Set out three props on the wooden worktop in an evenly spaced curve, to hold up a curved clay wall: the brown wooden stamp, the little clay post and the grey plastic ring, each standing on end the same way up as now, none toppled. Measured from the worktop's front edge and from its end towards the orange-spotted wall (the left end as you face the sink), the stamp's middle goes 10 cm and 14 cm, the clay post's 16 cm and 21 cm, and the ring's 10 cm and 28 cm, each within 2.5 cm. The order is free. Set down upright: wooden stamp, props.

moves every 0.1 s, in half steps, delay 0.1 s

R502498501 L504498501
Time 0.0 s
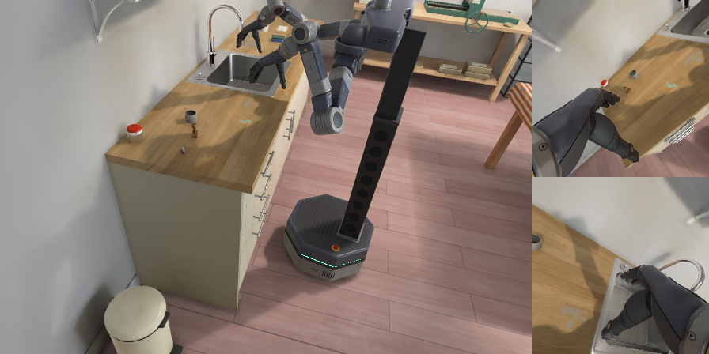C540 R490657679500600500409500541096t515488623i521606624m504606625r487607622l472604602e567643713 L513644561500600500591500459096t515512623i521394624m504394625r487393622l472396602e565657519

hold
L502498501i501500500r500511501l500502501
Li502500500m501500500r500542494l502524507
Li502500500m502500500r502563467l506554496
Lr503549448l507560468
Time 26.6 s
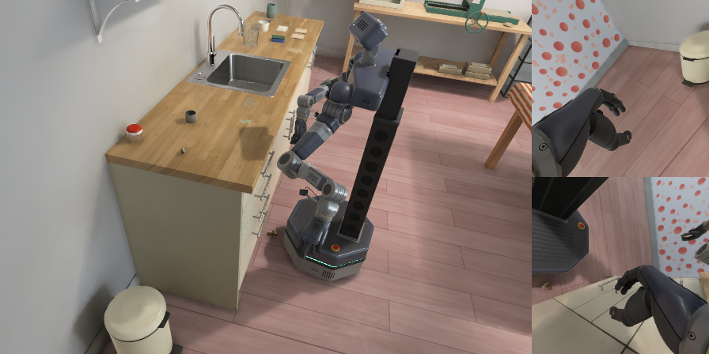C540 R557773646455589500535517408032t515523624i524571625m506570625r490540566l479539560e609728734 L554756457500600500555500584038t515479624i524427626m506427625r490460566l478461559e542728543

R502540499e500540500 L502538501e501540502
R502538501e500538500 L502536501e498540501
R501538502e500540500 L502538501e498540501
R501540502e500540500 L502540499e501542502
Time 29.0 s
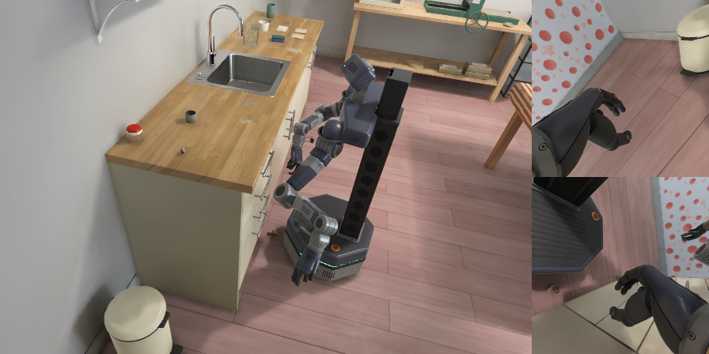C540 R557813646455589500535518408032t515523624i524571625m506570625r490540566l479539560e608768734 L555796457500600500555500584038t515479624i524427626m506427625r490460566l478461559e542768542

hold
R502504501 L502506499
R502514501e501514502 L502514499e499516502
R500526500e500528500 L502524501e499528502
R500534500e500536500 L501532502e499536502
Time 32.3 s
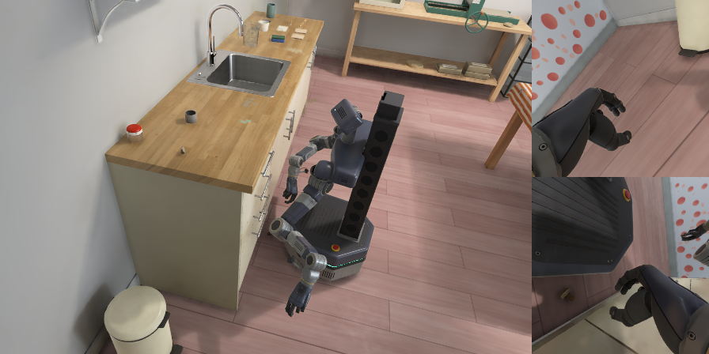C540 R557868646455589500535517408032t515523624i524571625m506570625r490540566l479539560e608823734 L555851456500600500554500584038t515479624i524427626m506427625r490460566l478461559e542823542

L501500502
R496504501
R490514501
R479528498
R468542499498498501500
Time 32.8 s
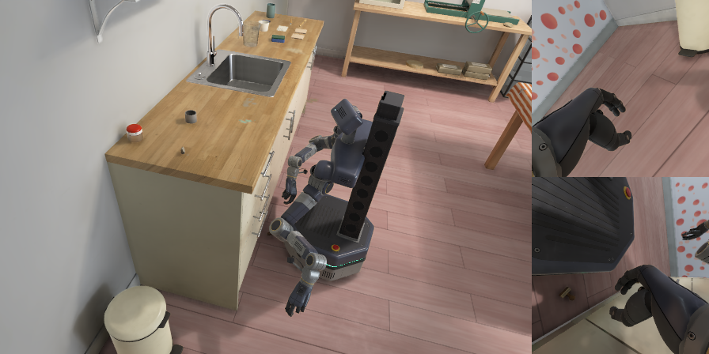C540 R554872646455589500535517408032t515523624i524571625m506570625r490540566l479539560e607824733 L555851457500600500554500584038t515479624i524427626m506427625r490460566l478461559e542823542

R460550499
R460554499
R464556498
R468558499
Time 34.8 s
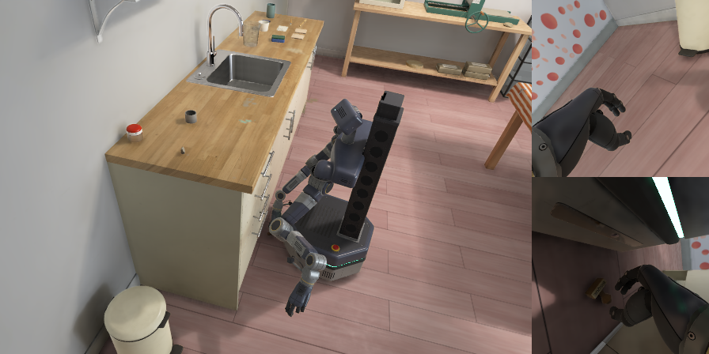C540 R541939645455589499536517408032t515523624i524571625m506570625r490540566l479539560e603843705 L555851457500600500554500584038t515479624i524427626m506427625r490460566l478461559e542823542

hold
hold
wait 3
R498498501
hold
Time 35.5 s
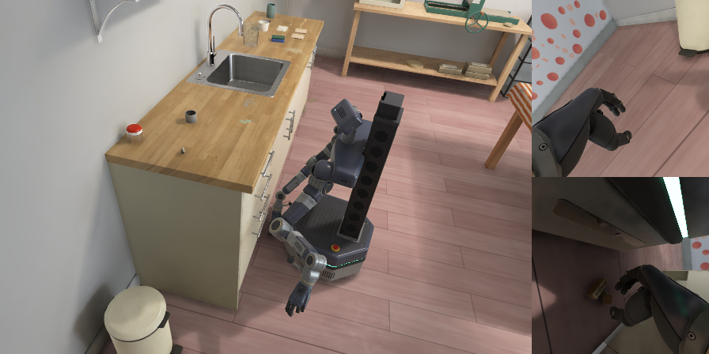C540 R541938646455589499536517408032t515523624i524571625m506570625r490540566l479539560e603843704 L555851457500600500554500584038t515479624i524427626m506427625r490460566l478461559e542823542

hold
hold
R500508500498502499500
R502516501495504497500
R505522503494504495500
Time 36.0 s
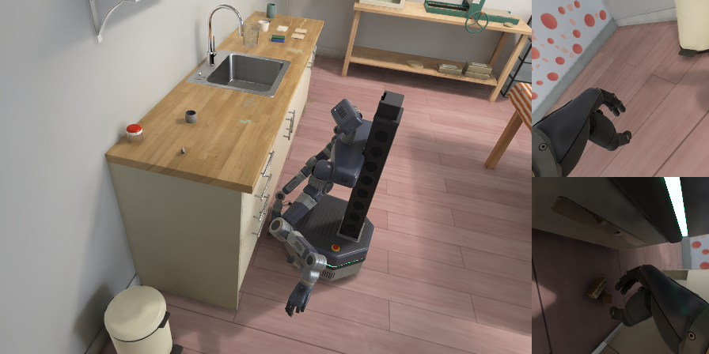C540 R540939646455589499535516408032t515523624i524571625m506570625r490540566l479539560e603844704 L555851457500600500554500584038t515479624i524427626m506427625r490460566l478461559e542823542

R503526503495504497500
R502524501
R502520499
R500516500
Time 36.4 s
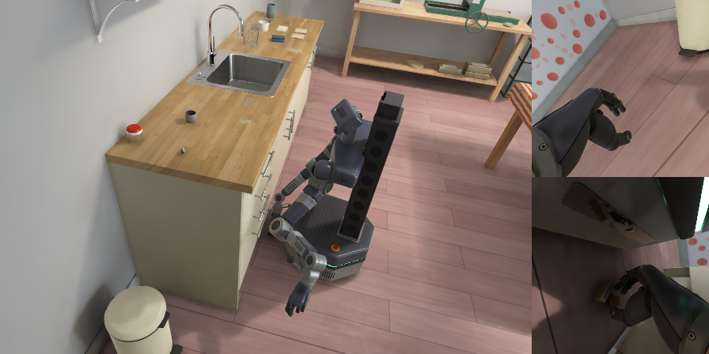C540 R541945646457590497533512407032t515523624i524571625m506570625r490540566l479539560e602845700 L555851457500600500554500584038t515479624i524427626m506427625r490460566l478461559e542823542

R500512500
R500506500
hold
hold
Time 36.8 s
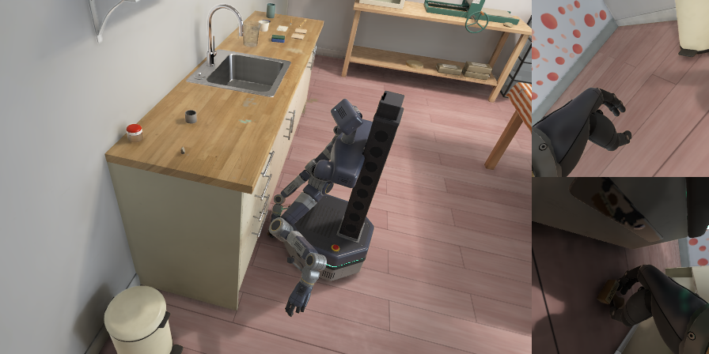C540 R541947646457590497533512406032t515523624i523570625m506570625r490540566l479539560e601845697 L555851457500600500554500584038t515479624i524427626m506427625r490460566l478461559e542823542

Rt500504500i500497500m500496500
Rt500505500m500495500
Rt500505500i500496500m500495500
Rt500504500i500496500m500495500
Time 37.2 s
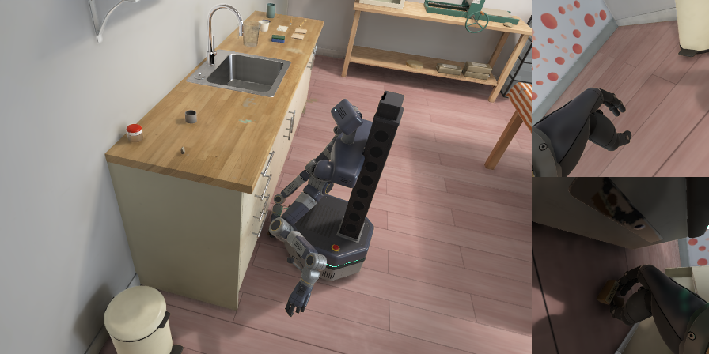C540 R541947646457590496533512406024t515528624i523569625m506565625r490540566l479539560e602845697 L555851457500600500554500584038t515479624i524427626m506427625r490460566l478461559e542823542

Rt500504500i500496500m500495500
Rt500504500i500495500m500495500
Rt500504500m500495500
Rt500499500i500495500m500500499
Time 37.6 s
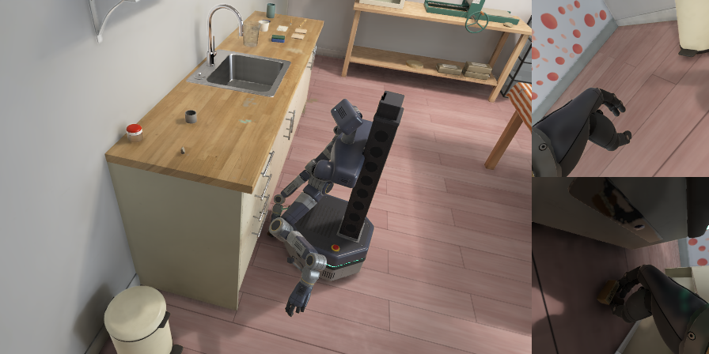C540 R541947646457590496533512406016t515531625i523565625m506561626r490540566l479539560e601845697 L555851457500600500554500584038t515479624i524427626m506427625r490460566l478461559e542823542

Ri500495500
Ri500495500m500501500
Ri500494500
Ri500494500
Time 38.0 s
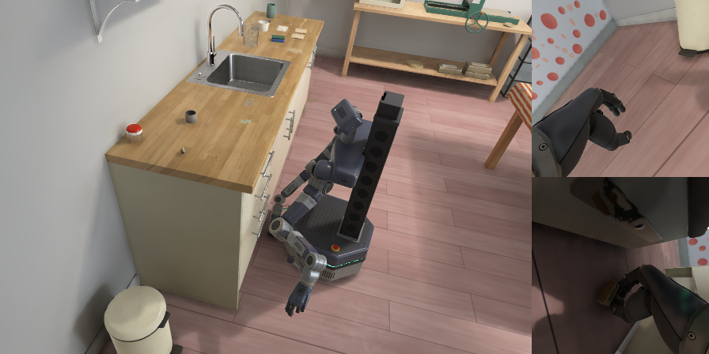C540 R541947646457590496533512406016t515529625i523560626m506562625r490540566l479539560e601845697 L555851457500600500554500584038t515479624i524427626m506427625r490460566l478461559e542823542

Ri500493499
Ri500492499
R501500502500500500500t500504499i500498499m500498499
Rt500506499m500497499r500500498l500500498
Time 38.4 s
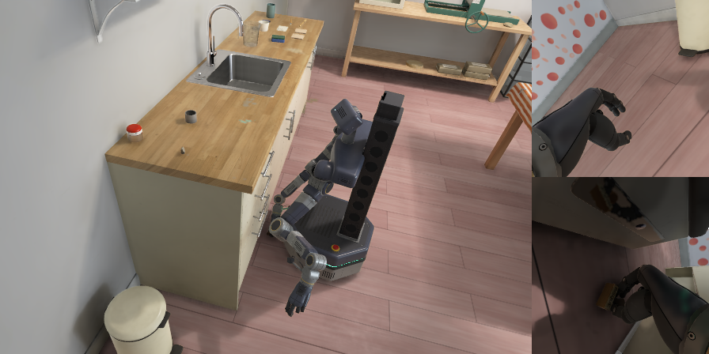C540 R541947646457590497533512406014t515529625i524553626m506562626r490540566l479539560e601845697 L555851457500600500554500584038t515479624i524427626m506427625r490460566l478461559e542823542

Rt501506499r500500497
Ri500499499r500500497l501500497
Ri500498499m500497499r500500497
Rr500501498l500501498
hold
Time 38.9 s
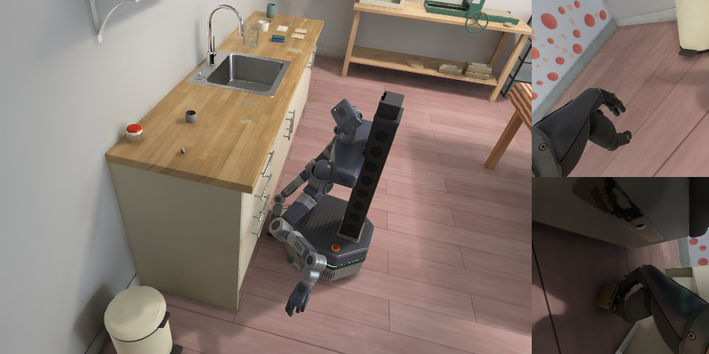C540 R541947646457590497533512406012t515531624i524554625m507561625r490540562l479539556e601845697 L555851457500600500554500584038t515479624i524427626m506427625r490460566l478461559e542823542

R500498500
R500492500
R500486500e499496517
R498476501
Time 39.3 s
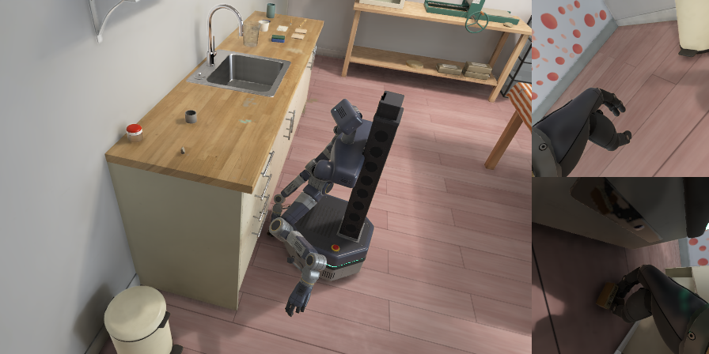C540 R541946646457590497533512406012t515531624i524554625m507561625r490541561l478540555e602845698 L555851457500600500554500584038t515479624i524427626m506427625r490460566l478461559e542823542

R500468500502500501500
R499464498504498501500
R499462498505496503500
R500466500505496503500
